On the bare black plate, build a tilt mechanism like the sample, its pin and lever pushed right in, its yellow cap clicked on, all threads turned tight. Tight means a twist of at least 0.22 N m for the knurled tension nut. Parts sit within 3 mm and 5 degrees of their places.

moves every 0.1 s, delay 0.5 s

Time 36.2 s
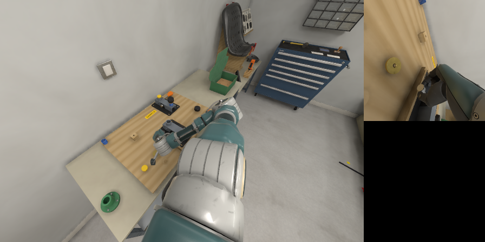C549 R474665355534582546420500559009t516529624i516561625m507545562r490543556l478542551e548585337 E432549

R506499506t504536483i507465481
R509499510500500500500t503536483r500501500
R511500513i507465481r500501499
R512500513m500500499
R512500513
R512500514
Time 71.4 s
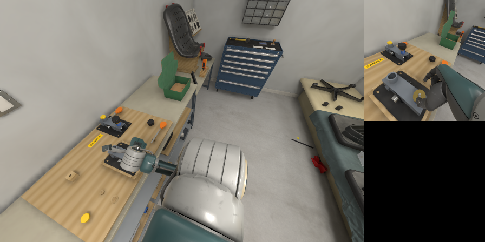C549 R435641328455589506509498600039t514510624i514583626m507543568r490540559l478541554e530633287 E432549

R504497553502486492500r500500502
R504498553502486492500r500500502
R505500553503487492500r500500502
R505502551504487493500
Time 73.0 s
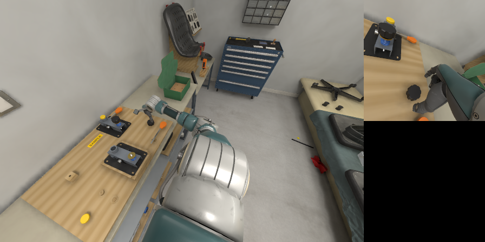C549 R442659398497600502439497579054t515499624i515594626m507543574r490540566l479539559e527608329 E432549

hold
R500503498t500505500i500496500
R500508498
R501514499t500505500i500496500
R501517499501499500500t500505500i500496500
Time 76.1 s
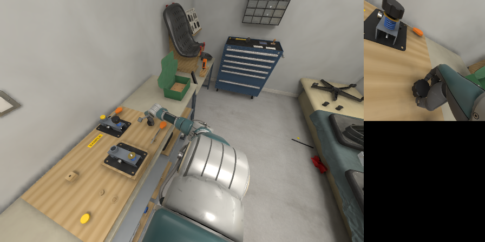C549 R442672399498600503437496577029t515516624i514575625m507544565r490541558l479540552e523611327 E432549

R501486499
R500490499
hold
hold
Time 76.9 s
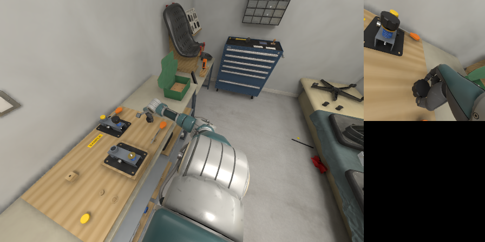C549 R442663399498600503437496577029t514516624i514575625m507545563r490542556l478541551e526609329 E432549

R500483491500496500500
R499469485500493500500
R498458479500489501500e518482511
R498456472500487500500
R497461466499486500500
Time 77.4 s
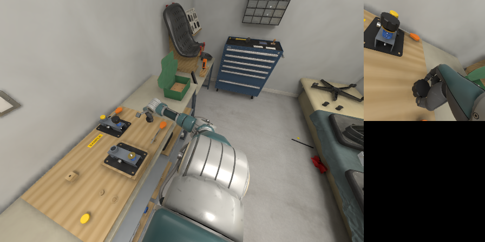C549 R442662398498600503436496577029t514516624i514575625m507545563r490542556l478541551e527608329 E432549

R496470459499486500500
R495480453499486500500
R494490447499487500500
R494496444499487500500
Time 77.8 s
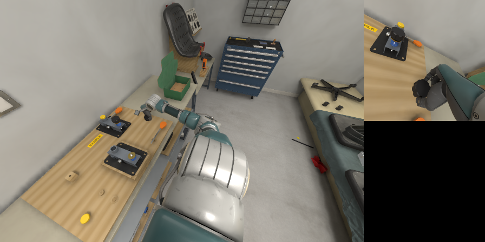C549 R441649392497600503427495569029t514516624i514575625m507545563r490542556l478541551e534602332 E432549

R494499442499486500500
R494499441499486501500
R494500441499486501500
R494499442500487500500
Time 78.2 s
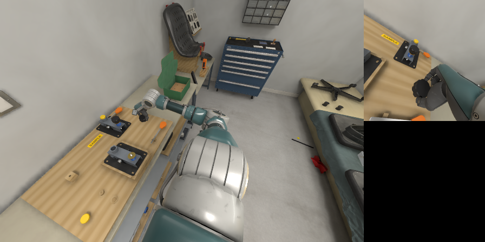C549 R439638374497600502415496553029t514516624i514575625m507545563r490542556l478541551e540599333 E432549

R494498443500487500500
R494497444499487500500
R495499454499489500500
R497502467499492500500
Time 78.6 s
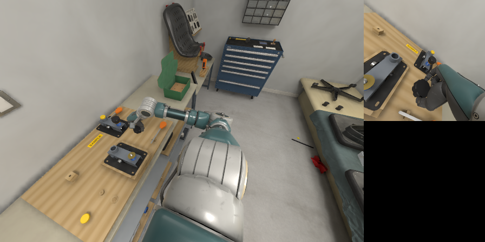C549 R436637347495600501406495533029t514516624i514575625m507545563r490542556l478541551e543601330 E432549

R499506482
R500507493500498500500
hold
R501501499500500500500
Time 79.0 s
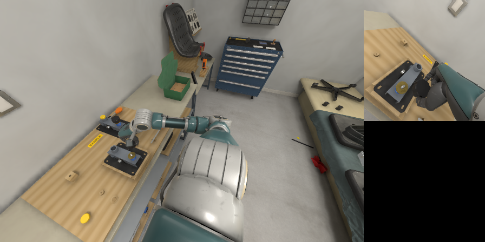C549 R434637327496600500402496517029t514516624i514575625m507545563r490542556l478541551e541604329 E432549

hold
hold
R500499499
hold
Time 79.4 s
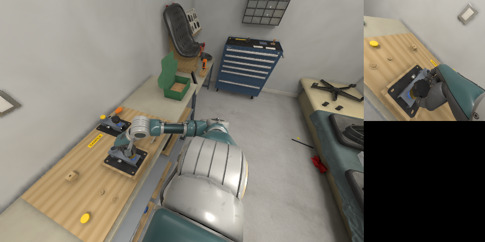C549 R433639321496600500401496511029t514516624i514575625m507545563r490542556l478541551e540605328 E432549

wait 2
R500500499
R500502501
R500503502
R500504501
R500504499
R501505498
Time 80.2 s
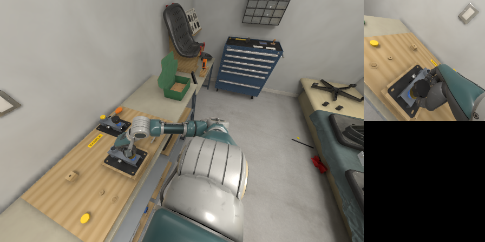C549 R433639321496600499401496511029t514516624i514575625m507545563r490542556l478541551e540605328 E432549

R501505498
R501505499
R500505499
R500504498
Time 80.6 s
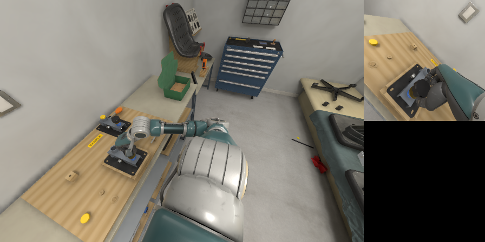C549 R433641322496600499401496511029t514516624i514575625m507545563r490542556l478541551e540606327 E432549

R500503498
hold
hold
hold
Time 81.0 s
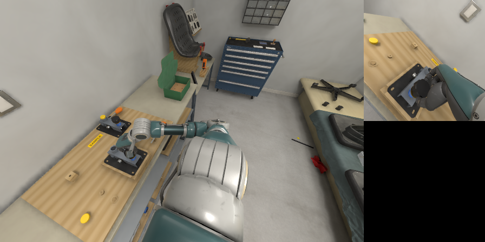C549 R433643322496600499401496511029t514516624i514575625m507545563r490542556l478541551e541606327 E432549

hold
hold
R500500499501510500500
R501501499501521500500
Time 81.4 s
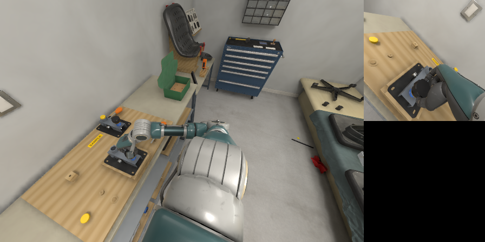C549 R433644322496600499401496511029t514516624i514575625m507545563r490542556l478541551e541607326 E432549

R501501499500533500500
R501501499500543500500
R500501500501548500500
R500501500501545500500
R500500499501529500500
R500500499501512500500
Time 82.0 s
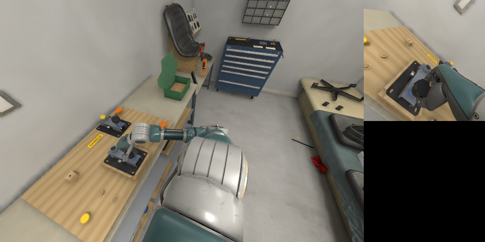C549 R433644322496600501411496545029t514516624i514575625m507545563r490542556l478541551e539615319 E432549

R501501500
hold
hold
R502498497498500498500t501512498i502490498r500501499
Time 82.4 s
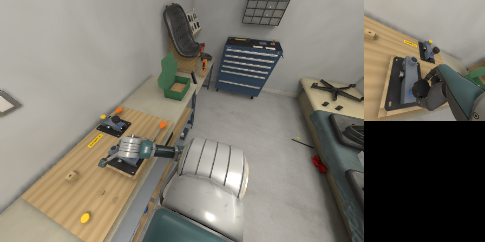C549 R433644322497600503444496583029t513516624i514575625m507545563r490542556l478541551e527628304 E432549

R504496495496500497500t501504500i501496500r500501500
R507496494t500499500i500499500r500499500
R511497493t499497500i499499500r500499500
R519499493500498499500t499496500i499498499
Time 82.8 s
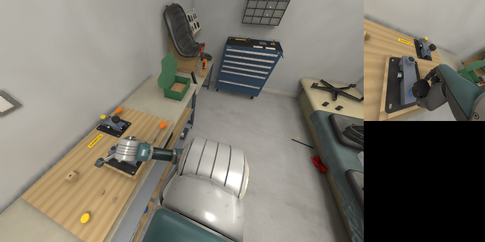C549 R433644322497600503445496583029t513516624i514574625m507545563r490542556l478541551e526628304 E432549

R525499492500497499500t499496500i500496499
R524499487500496500500t500494500i501497500m500500502r500500502l500499501
R518499480500496500500t501494500i502499500m500499506r500499504l500499504
R508499476500496500500i503499500l500499503
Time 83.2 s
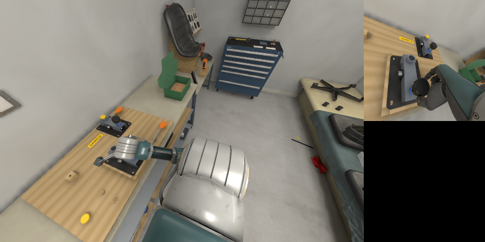C549 R436644320499600500445500583033t514516624i514583626m507545563r490542556l478541551e528628303 E432549

R498499475500495500500i504498500m500500506r500499506l501499506
R487499478500495500500t501500500m500500506l501499504
R479500485500495500500i504503501r500500504l501499504
R476501496500495500500i503506501r500500502
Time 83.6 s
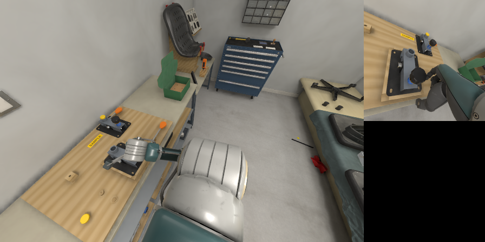C549 R444644316500600500441500581041t513510624i512586625m507544565r490541558l478541553e536626301 E432549

R477501507500495500500i501509501r500500502l500500501
R482501516500496500500i500511500
R490501523500496500500i500512500
R501501526500497500500i498511499
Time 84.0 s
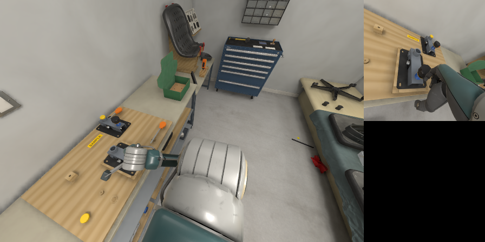C549 R441643309500600500437500578038t515508624i516578625m507543573r490540564l479539559e532629300 E432549

R511500524500497500500i496506499m500500501e517488516
R519500516501497500500
R523499507501496500500i498497500
R523499496500496500500i498495500
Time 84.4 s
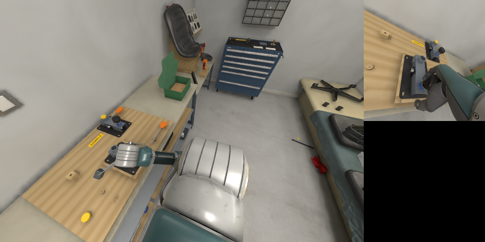C549 R434644314500600499432501573041t515508624i519586626m507544574r490540566l479539560e528628304 E432549

R521499488500496500500i498493501
R514499480500496500500i500490501
R506499476500496500500i502489501
R495500474500496500500i503491501
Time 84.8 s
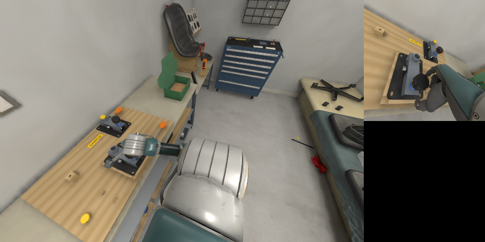C549 R440644320500600500428500570046t515508624i516594625m507544574r490540566l479539560e537623308 E432549

R484501477500495500500i503497500
R477501488500495500500
R476501499499495500500i502505500
R479501511499496500500i501508501
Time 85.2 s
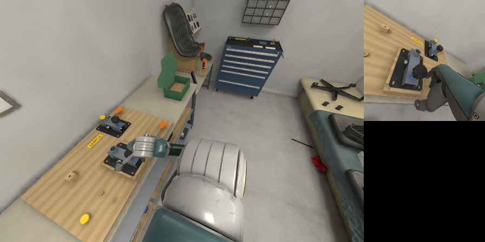C549 R446644315500600500425500567041t515508624i513585625m507544574r490540566l479539560e543622305 E432549

R484501519500496500500i500511501
R493501525501497500500i499512500
R501501526501497499500i498511500
R505500518
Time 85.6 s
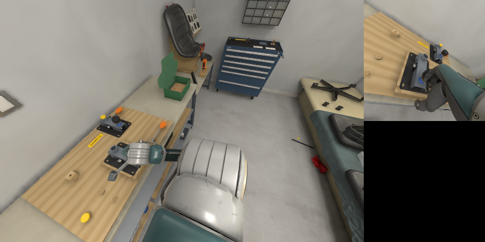C549 R440644310500600499421500562036t515508624i516576625m507544574r490540566l479539560e537625306 E432549

Ri498498500
Ri497496500
R499499497i497495500
Ri498494500
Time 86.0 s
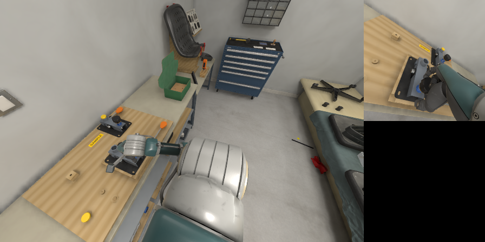C549 R436644318500600499418500557044t515509624i518591625m507544574r490540566l479539560e536622311 E432549

Ri499493500
Ri500492500
Ri500492500
R503499499i500491500
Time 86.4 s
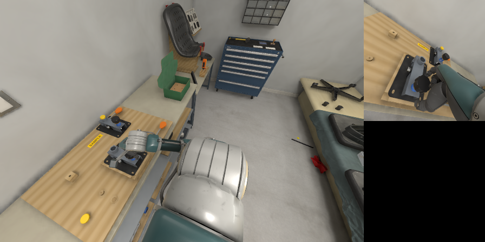C549 R436644320501600500418501557044t515508624i514591625m507544574r490540566l479539560e536622311 E432549

R510499504500499501500i501491500
R518499508500497501500i501490500
R524500503500497500500i501489500
R525499494500497500500i501488500e528486502
R519499483500496500500
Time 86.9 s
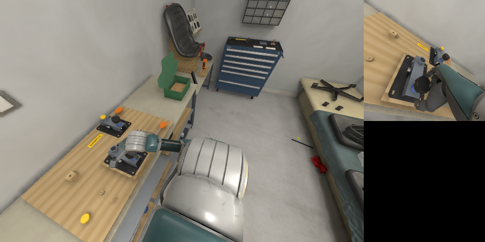C549 R437644320500600500418501557043t515508624i514589625m507544574r490540566l479539560e536621311 E432549

R512499477500496500500i503490500
R501500474500496500500i503496500
R491501476500496500500i503501500
R482501484500496500500i502505501
